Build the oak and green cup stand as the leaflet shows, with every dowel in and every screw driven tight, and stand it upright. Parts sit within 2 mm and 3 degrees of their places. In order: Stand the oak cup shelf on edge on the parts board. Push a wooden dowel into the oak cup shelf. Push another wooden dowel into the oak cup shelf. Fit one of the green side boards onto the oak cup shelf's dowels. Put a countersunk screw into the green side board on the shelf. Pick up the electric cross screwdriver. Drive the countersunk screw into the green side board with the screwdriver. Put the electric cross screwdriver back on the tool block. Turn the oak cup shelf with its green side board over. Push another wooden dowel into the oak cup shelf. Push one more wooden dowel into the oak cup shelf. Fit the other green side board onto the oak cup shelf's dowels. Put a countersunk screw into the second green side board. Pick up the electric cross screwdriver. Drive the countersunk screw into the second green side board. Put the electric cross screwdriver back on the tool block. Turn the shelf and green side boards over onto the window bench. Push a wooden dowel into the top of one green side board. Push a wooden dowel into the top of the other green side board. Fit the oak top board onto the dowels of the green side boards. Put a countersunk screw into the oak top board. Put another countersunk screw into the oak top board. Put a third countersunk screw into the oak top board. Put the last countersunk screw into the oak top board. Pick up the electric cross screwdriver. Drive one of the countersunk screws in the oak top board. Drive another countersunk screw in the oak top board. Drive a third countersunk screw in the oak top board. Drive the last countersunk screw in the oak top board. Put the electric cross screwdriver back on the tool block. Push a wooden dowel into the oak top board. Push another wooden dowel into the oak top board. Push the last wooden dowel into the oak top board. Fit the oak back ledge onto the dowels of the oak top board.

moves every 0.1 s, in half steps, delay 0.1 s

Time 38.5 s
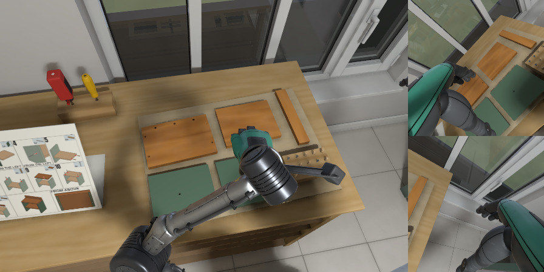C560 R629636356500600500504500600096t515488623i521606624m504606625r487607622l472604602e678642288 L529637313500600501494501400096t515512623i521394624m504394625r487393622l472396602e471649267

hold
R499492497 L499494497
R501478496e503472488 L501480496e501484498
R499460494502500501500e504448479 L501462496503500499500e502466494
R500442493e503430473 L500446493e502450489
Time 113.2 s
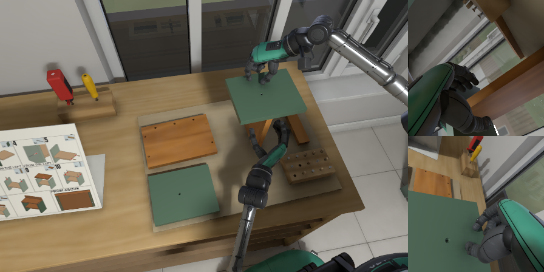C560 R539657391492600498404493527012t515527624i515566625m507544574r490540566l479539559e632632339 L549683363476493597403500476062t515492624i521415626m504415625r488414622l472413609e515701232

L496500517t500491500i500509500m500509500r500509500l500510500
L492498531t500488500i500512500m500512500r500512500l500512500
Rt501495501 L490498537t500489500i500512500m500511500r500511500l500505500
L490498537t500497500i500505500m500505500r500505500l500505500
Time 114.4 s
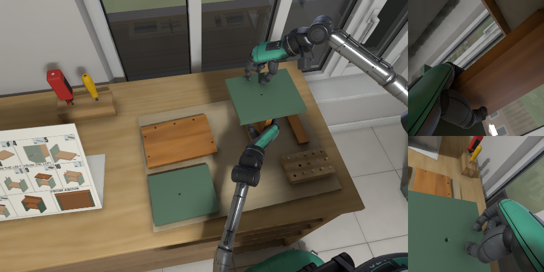C560 R539657391492600498404493527013t515527624i515566625m507544574r490540566l479539559e632632339 L545682378476493597403500476027t515473624i521432625m504431625r488429622l472427609e509695246

Lt500498500i500504500m500504500r500505500l501505500
Rt500496501 Lt500496500r500505500l500505500
Lt500496500i500505500m500505500r500505500l500505500
Li500505500m500504500r500505500l500505500
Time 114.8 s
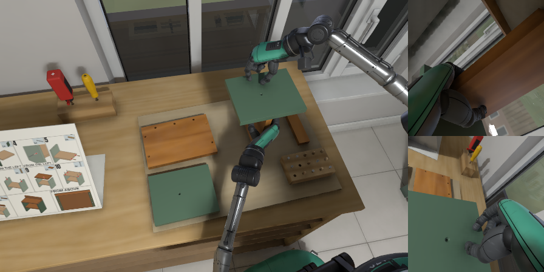C560 R539657391492600498404493527013t516527624i515566625m507544574r490540566l479539559e632632339 L545682378476493597403500476021t515471624i521436625m504434625r488434622l472432609e509695246

L499502502t500497500i500505500m500504500r500505500l500505500
Lt500497500i501500500m500505500r500505500l500505500
Lt500496500m500505500r500505500l500505500
Lt500499500i500503499m500500499r500501499l500505500
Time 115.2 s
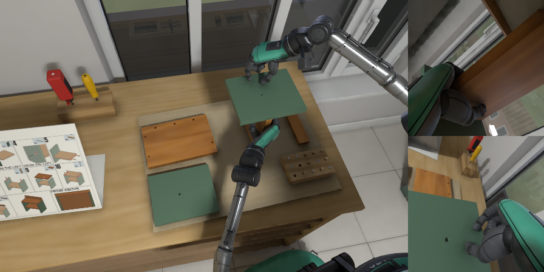C560 R540657391492600498404493527012t516527624i515566625m507544574r490540566l479539559e632632339 L546682378476493597403500476016t515469624i521438626m504439626r488439622l472438609e509695246

Rt499496501 Lt500494498i499506499m500500499r500502499
Rt499495501 Lt501489496i499508498m500502498r500503499l500501500
Lr500502499l501501500
R501514503 Lt501489497i500507498m500503499l501502500
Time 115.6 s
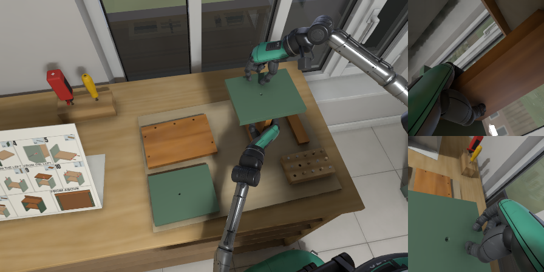C560 R539657391492600498404492527012t516528624i515566625m507544574r490540566l479539559e632632339 L545682378476493597403499476015t515469624i521440626m504439625r488440622l472441610e509695246

R501504503 Lr500502499
R501492503
R508470503t498495501 Lr500502500
R512450503t499500500
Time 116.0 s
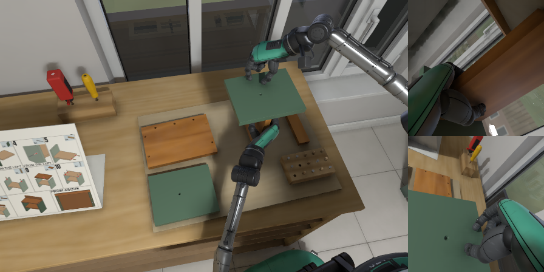C560 R540656391492600497404493527016t515524625i515566625m507544574r490540566l479539559e632632339 L545682378476493597403500476014t515469624i521440626m504439625r487440621l472441610e509695246

R517440504t500503499
R517448504t501504499
R511468502
hold
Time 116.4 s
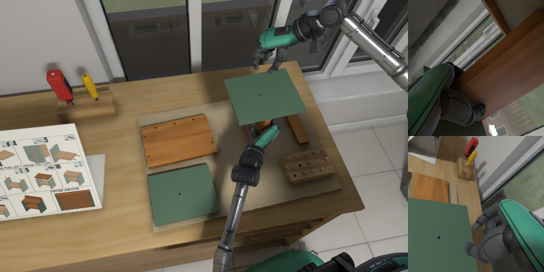C560 R543645392492600498404493527013t515526624i515566625m507544574r490540566l479539559e632627339 L545682378476493597403500476014t515469624i521440626m504439625r487440622l472441610e509695246

hold
hold
L502500501
L503500502
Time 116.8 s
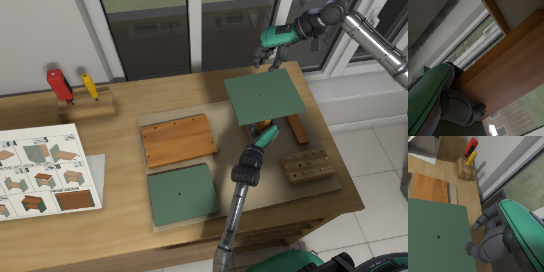C560 R543645392492600498404493527013t515527624i515566625m507544574r490540566l479539559e632626339 L545682378476493597403500476014t515469624i521440626m504440625r487440622l472441610e509695246

L503500502
hold
hold
Rt500499500i500502500m500500501
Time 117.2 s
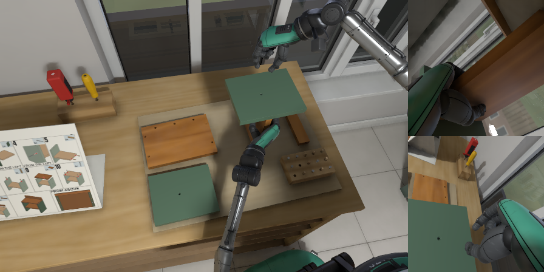C560 R543645392492600498404493527013t515527624i515566625m507544574r490540566l479539559e632626339 L546682378476493597403500476014t515469624i521440625m504440625r487440622l472441610e510695246

Rt500491502i500512502m499501510 Lm500501500r500502499l500502499
Rt500477502i501522502m498514535
Rt500468500i505530500m497542547
Rt500470497i506524498m499557538
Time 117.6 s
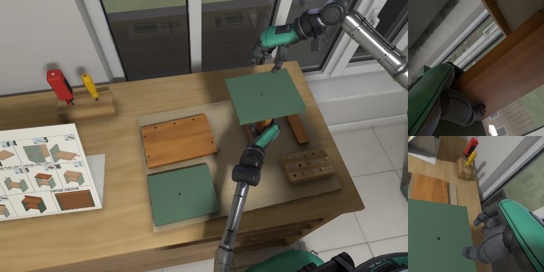C560 R543645392492600498404493527038t515512627i516583628m505548599r490540566l479539559e632626339 L546682378476493597403500476014t515469624i521440625m504439625r487440622l472441609e510695246

Ri506518497m502548516
Ri504509498m503525502
Rm502510499
hold
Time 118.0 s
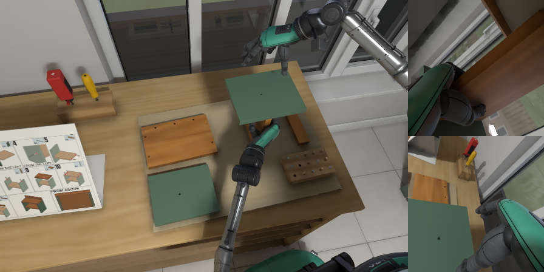C560 R543645392492600498404493527096t515488623i523605624m506604626r490540566l479539559e632626339 L546682378476493597403500476014t515469624i521440625m504439625r487440622l472441609e510695246

hold
hold
R511478464500502500500t500508501i500492501m500496500e542494506
R524458427500506500500t500514501i500487501m500490500
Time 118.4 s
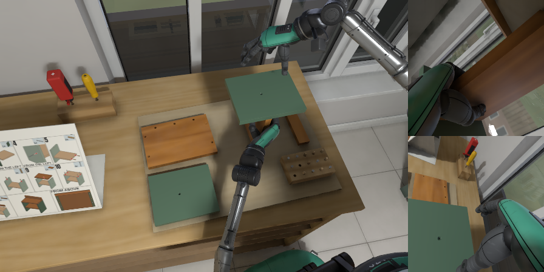C560 R543645392492600498404493527096t515488623i523606624m507606625r490540566l479539559e632626339 L546682378476493597403500476014t515469624i521440625m504439625r487440622l472441609e510695246

R532448408501506498500t500515501i500485501m500488500
R530452407498506499500t500513500i500488500m500488500
R529464412498506499500t500513500i500488500m500488500
R530480414499508497500t500514500i500488500m500488500e554490497
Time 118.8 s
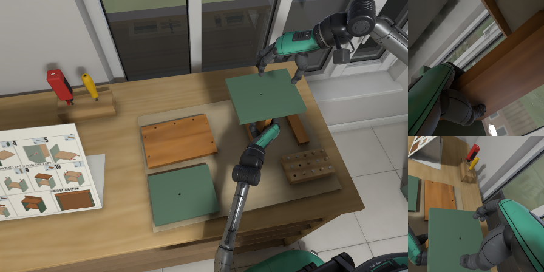C560 R549635373492600499406493532069t515506624i523588625m506592625r490540566l479539559e647624340 L546682378476493597403499476014t515469624i521440625m504439625r487440622l472441609e510695246

R532500418498512496500t500514500i500488500m500488500e554492495
R534518422498514496500t500511500i500488500m500488500e552500494 Le507502497
R537536429498514496500t500509500i500488500m500488500e552508494
R538558431499516494500t500509500i500488500m500488500e552518494
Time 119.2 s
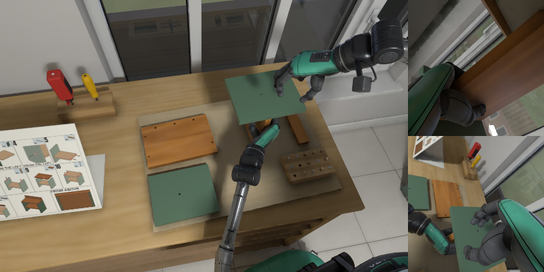C560 R556636357493600500409494540038t515521624i523572625m506577625r490540566l479539559e658623340 L546682378476493597403500476014t515469624i521440625m504439625r487440622l472441609e511695246

R538566434499518494500t500509500i500495500m500488500e549518491 Le500500500
R540572435498518496500t500503500i500495500m500495500e545516489
R538576441498518496500t500503500m500495500
R536580449499518494500t500500499m500500499r500500499
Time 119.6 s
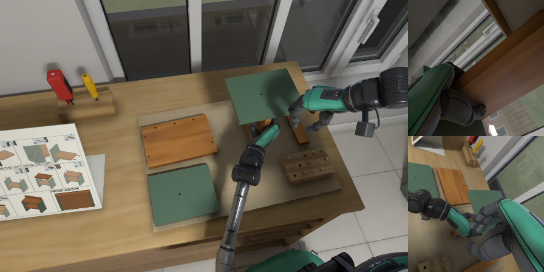C560 R565650343496600500414497552020t515529625i523564626m506565625r490540566l479539559e669627338 L546682378476493597403500476014t515469624i521440625m504439625r487440622l472441609e511696246

R529580464501516496500t500501500m500498500
R520582480499512497500t500501500
R514586500499510497500l500500499
R511590517499510497500l501500500
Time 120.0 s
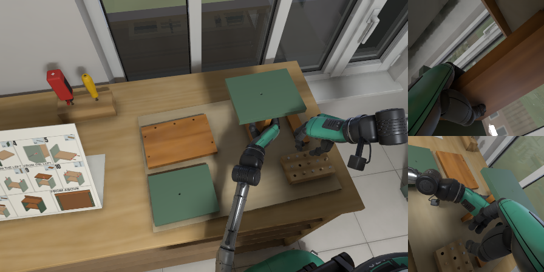C560 R571667337498600500420498561017t515530624i523562626m506563625r490540566l479539559e675632336 L546682378476493597403500476014t515469624i521440625m504439625r487440622l472441609e511696246

R504592531499508497500m500499500r500500501l500500501e504530498
R498592544499506497500l500500501
R496592550501506498500
R498588547
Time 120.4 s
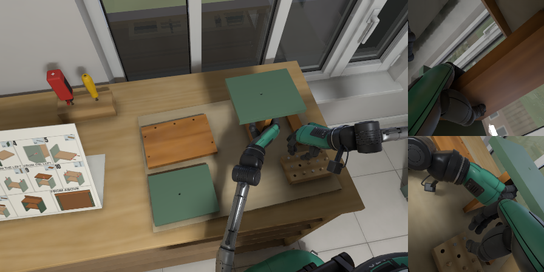C560 R571687344500600500424500565016t515531624i523562626m506562625r490540566l479539560e676639336 L546682378476493597403500476014t515469624i521440625m504439625r487440622l472441609e511696246

R499556531
R500520512500502500500
hold
hold
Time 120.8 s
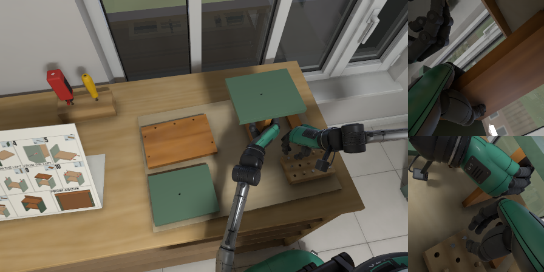C560 R571697350500600499425501566016t515531624i523562626m506562625r490540566l479539560e675645336 L546682378476493597403500476014t515469624i521440625m504439625r487440622l472441609e511696246

hold
hold
hold
R498498499
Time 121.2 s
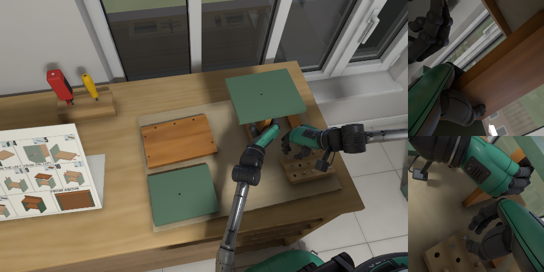C560 R571696349500600500425500567016t515531624i523562626m506562625r490540566l479539560e675645336 L546682378476493597403500476014t515469624i521440625m504439625r487440622l472441609e511696246

hold
hold
hold
R498516499
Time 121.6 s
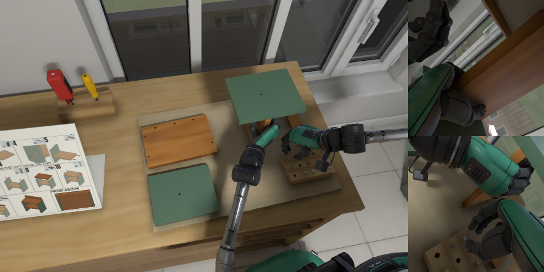C560 R571696349500600500425500567016t515531624i523562626m506562625r490540566l479539560e675644336 L546682378476493597403500476014t515469624i521440625m504439625r487440622l472441609e511696246

R498532499
R499538497
R501530498
R500518500
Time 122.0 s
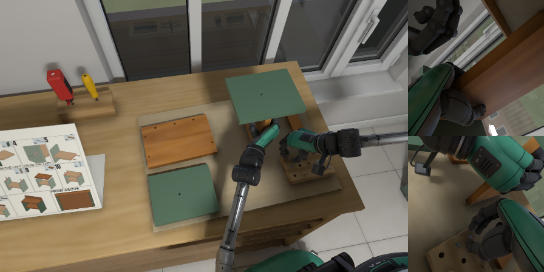C560 R570702349500600500425501566016t515531624i523562626m506562625r490540566l479539560e675647336 L546682378476493597403500476014t515469624i521440625m504439625r487440622l472441609e511696246

hold
hold
Rt500503500i500497500m500497500
Rt500505500i500494500m500495500
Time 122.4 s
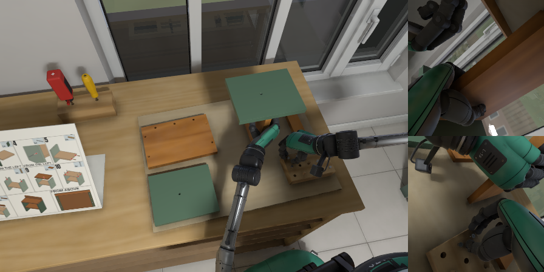C560 R570704349500600500425500567016t515531624i523562626m506562625r490540566l479539560e675648335 L546682378476493597403500476014t515469624i521440625m504439625r487440622l472441609e511696246

Rt500505500m500495500
Rt500505500i500494500m500495500
Rt500504500i500494500m500495500
Rt500504500i500494500m500495500
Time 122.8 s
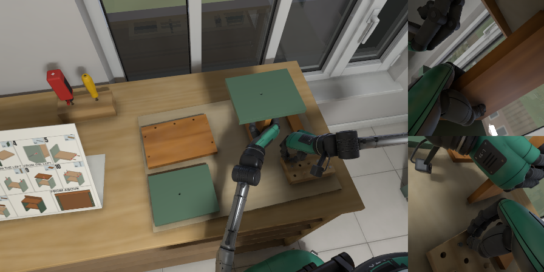C560 R570704349500600500425500567003t515537624i524555626m506556626r490540566l479539560e675648335 L546682378476493597403500476014t515469624i521440625m504439625r487440622l472441609e511696246

Rm500495500
R500498500t500501499i500499499m500500499r500500499l500500499
Ri500500499r500500498
R500498500
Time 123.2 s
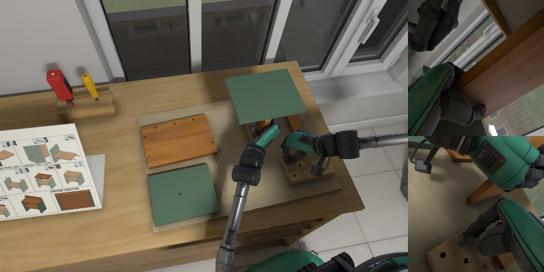C560 R570703349500600500425500567000t515537625i523550626m506554626r490540566l479539559e675648335 L546682378476493597403500476014t515469624i521440625m504439625r487440622l472441609e511696246

R500496500i501503500m500499499e502492501
R500486500t500503500i501503501m500498500l501500499e502486501
R501476498t500502500i501502500
R501470498
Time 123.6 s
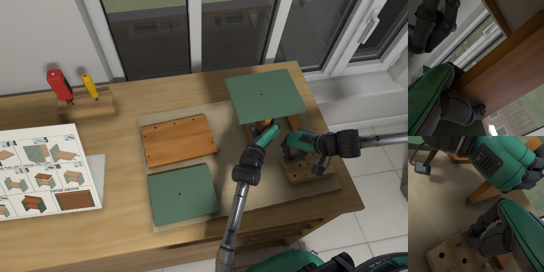C560 R570702349500600500425500567000t515538624i523549625m506553625r490540565l479539559e675646336 L546682378476493597403500476014t515469624i521440625m504439625r487440622l472441609e511696246

R500470500t500502500m500499500
R499470502
R500472500
R498482499t501503499i500502500m500499500
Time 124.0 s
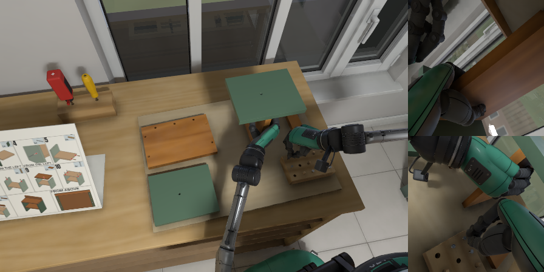C560 R570695349500600500425500567000t515539625i523548625m506552625r490540565l479539558e675644336 L546682378476493597403500476014t515469624i521440625m504439625r487440622l472441609e511696246

R498492499
Rm500499500
hold
hold
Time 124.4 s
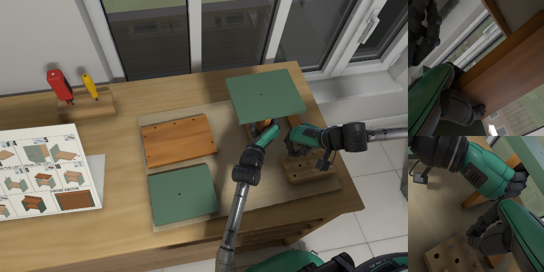C560 R570694349500600500425500567000t515539624i523548625m506551625r490540565l479539558e675643336 L546682378476493597403500476014t515469624i521440625m504439625r487440622l472441609e511696246

hold
R500512500i501503501m500501500
R500526500t500498500i501508501m500505500l500500501
R500534500t500494500i501508500m500510500r500500501
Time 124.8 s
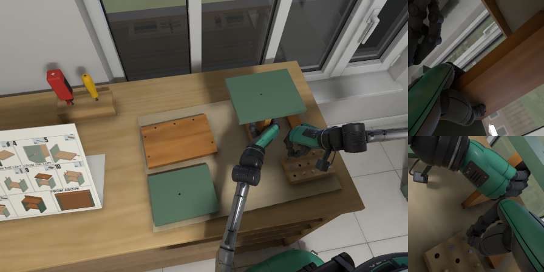C560 R570696349500600500425500567000t515539624i523549625m506552625r490540565l479539558e675644336 L546682378476493597403500476014t515469624i521440625m504439625r487440622l472441609e511696246

R500534500t500492500i501512501m500510500
R500532500i501513500l500500501
R500528500i500508500
R500516500
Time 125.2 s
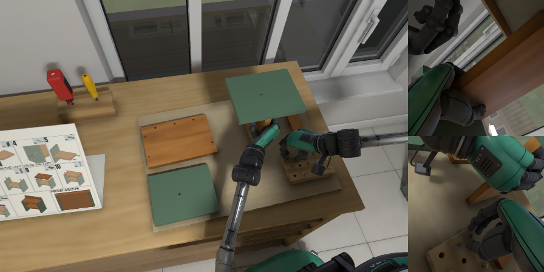C560 R570702349500600500425500566015t515532624i524562626m506562625r490540565l479539559e675647335 L546682378476493597403500476014t515469624i521440625m504439625r487440622l472441609e511696246

hold
hold
Rt500503500i500496500m500498500
Rt500505500i500494500m500495500
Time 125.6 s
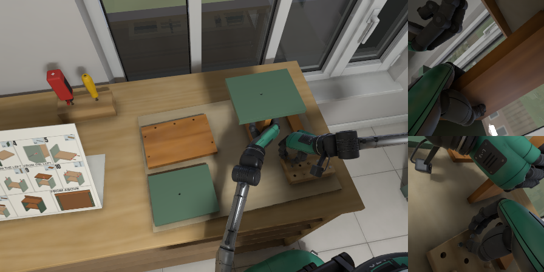C560 R570704349500600500425500567016t515531624i524563626m506562625r490540566l479539560e675648335 L546682378476493597403500476014t515469624i521440625m504439625r487440622l472441609e511696246

Ri500494500
Rt500504500i500494499m500495500 Lm500500501r501501500l500502499
Rt500504500i500494500m500495500
Rt500504500i500494500m500495500
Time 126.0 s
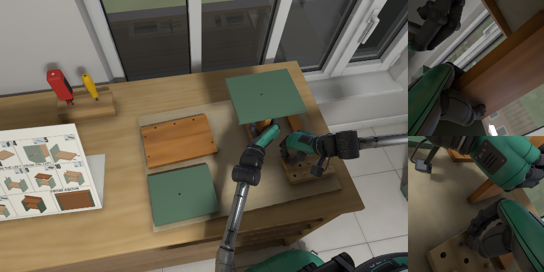C560 R570704349500600500425500567004t515536624i524555625m507557625r490540566l479539560e675648335 L546682378476493597403500476014t515469624i521440625m504439626r488440622l472441609e511696246

Rt500504500m500495500
Rt500501499i500499499m500500499
Rt500501499l500500499
Rr500500499 Lt501488497m500501499l500501500
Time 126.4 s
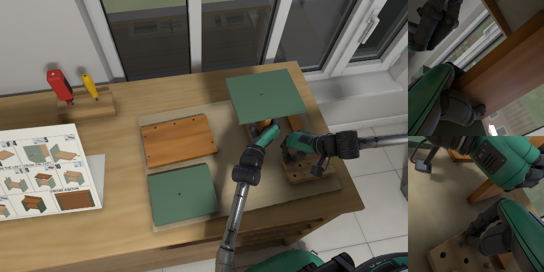C560 R570704349500600500425500567000t515538625i524551626m507554625r490540566l479539560e675648335 L546682378476493597403500476014t515469624i521440625m504439626r488440622l472441609e511696246

Ri500501500
R500498500
R500496500
R500486500i499499500l500500499
